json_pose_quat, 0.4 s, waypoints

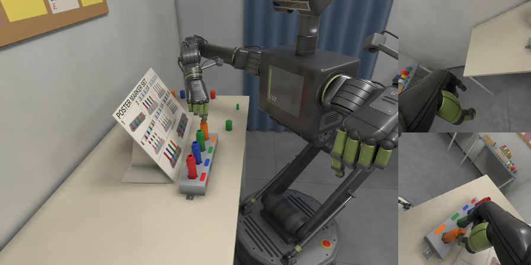R 347 -130 138, 0 -1 -100, 29 96 -1, 9, tips 15 30 125, 15 63 125, 6 44 68, -10 42 60, -22 39 54. L 340 430 301, 0 0 -100, -100 9 0, 27, tips 15 -17 125, 15 -75 125, 6 -44 74, -10 -41 66, -21 -39 59. Base. Camera 700 627 599, -34 -78 -53, -89 44 -8
{"right": {"position": [0.347, -0.130, 0.138], "rotation": [0.000, 0.147, 0.989, -0.006], "gripper": 0.009, "thumb": [0.015, 0.030, 0.125], "index": [0.015, 0.063, 0.125], "middle": [0.006, 0.044, 0.068], "ring": [-0.010, 0.042, 0.060], "little": [-0.022, 0.039, 0.054]}, "left": {"position": [0.340, 0.430, 0.301], "rotation": [0.003, 0.676, -0.737, 0.000], "gripper": 0.027, "thumb": [0.015, -0.017, 0.125], "index": [0.015, -0.075, 0.125], "middle": [0.006, -0.044, 0.074], "ring": [-0.010, -0.041, 0.066], "little": [-0.021, -0.039, 0.059]}, "base": [0.000, 0.000, 0.000]}

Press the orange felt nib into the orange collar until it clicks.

{"right": {"position": [0.347, -0.133, 0.148], "rotation": [-0.002, 0.147, 0.989, 0.002], "gripper": 0.008, "thumb": [0.015, 0.030, 0.124], "middle": [0.007, 0.043, 0.074], "ring": [-0.010, 0.041, 0.063], "little": [-0.021, 0.040, 0.058]}, "left": {"position": [0.340, 0.431, 0.301], "rotation": [0.001, 0.676, -0.737, 0.002], "gripper": 0.028, "index": [0.015, -0.076, 0.125], "ring": [-0.010, -0.041, 0.065], "little": [-0.022, -0.040, 0.058]}, "base": [0.000, 0.000, 0.001]}
